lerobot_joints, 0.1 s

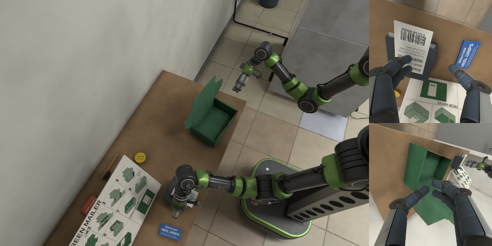R joints 12 10 110 16 -103 -104, 549 -174 968, 15 78 -61, -34 62 71, 4, tips 0 -11 145, 12 11 147, -12 10 146. L joints 24 21 92 -35 -98 -111, 545 487 912, 9 -4 -100, -19 98 -6, 74, tips 0 47 145, 12 -45 147, -12 -45 147. Torso joints 635. Base. Camera 411 656 2043, 23 -42 -88, -88 -47 -1
{"right_j1.pos": 11.6, "right_j2.pos": 10.0, "right_j3.pos": 110.3, "right_j4.pos": 15.7, "right_j5.pos": -102.5, "right_j6.pos": -103.6, "right_grip.pos": 3, "right_thumb_x.pos": 0.0, "right_thumb_y.pos": -11.0, "right_thumb_z.pos": 145.4, "right_index_x.pos": 11.5, "right_index_y.pos": 10.6, "right_index_z.pos": 146.6, "right_middle_x.pos": -11.5, "right_middle_y.pos": 10.1, "right_middle_z.pos": 146.5, "left_j1.pos": 24.3, "left_j2.pos": 21.3, "left_j3.pos": 91.6, "left_j4.pos": -34.9, "left_j5.pos": -97.6, "left_j6.pos": -110.8, "left_grip.pos": 59, "left_thumb_x.pos": 0.0, "left_thumb_y.pos": 46.5, "left_thumb_z.pos": 145.4, "left_index_x.pos": 11.5, "left_index_y.pos": -45.0, "left_index_z.pos": 147.0, "left_middle_x.pos": -11.5, "left_middle_y.pos": -44.8, "left_middle_z.pos": 146.8, "t1.pos": 635.1, "forward.pos": 0.0, "left.pos": 0.0, "turn_left.pos": 0.0}

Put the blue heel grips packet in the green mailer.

{"right_j1.pos": 11.6, "right_j2.pos": 10.0, "right_j3.pos": 110.3, "right_j4.pos": 15.7, "right_j5.pos": -102.5, "right_j6.pos": -103.6, "right_grip.pos": 3, "right_thumb_x.pos": 0.0, "right_thumb_y.pos": -11.2, "right_thumb_z.pos": 145.4, "right_index_x.pos": 11.5, "right_index_y.pos": 9.9, "right_index_z.pos": 146.7, "right_middle_x.pos": -11.5, "right_middle_y.pos": 9.7, "right_middle_z.pos": 146.4, "left_j1.pos": 30.5, "left_j2.pos": 25.8, "left_j3.pos": 82.1, "left_j4.pos": -36.2, "left_j5.pos": -91.8, "left_j6.pos": -114.5, "left_grip.pos": 59, "left_thumb_x.pos": 0.0, "left_thumb_y.pos": 45.9, "left_thumb_z.pos": 145.3, "left_index_x.pos": 11.5, "left_index_y.pos": -44.7, "left_index_z.pos": 146.9, "left_middle_x.pos": -11.5, "left_middle_y.pos": -44.6, "left_middle_z.pos": 146.8, "t1.pos": 635.1, "forward.pos": 0.0, "left.pos": -0.1, "turn_left.pos": 0.0}
